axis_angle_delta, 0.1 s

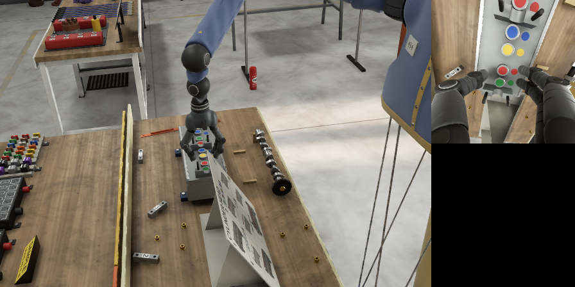R 721 -331 162, 0 0 -100, -99 -13 0, 58, tips 0 -42 177, 15 39 178, -15 40 179. Base. Camera 873 1090 1081, -12 -84 -52, -98 17 -5

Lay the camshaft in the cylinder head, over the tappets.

position: -4.1 -1.1 1.4; rotation: -0.06 -0.05 -1.00 2.9; gripper: 7.0; thumb: 0.0 -0.5 0.0; index: 0.0 0.6 0.0; middle: 0.0 0.6 0.0
base: 0.0 0.0 0.0
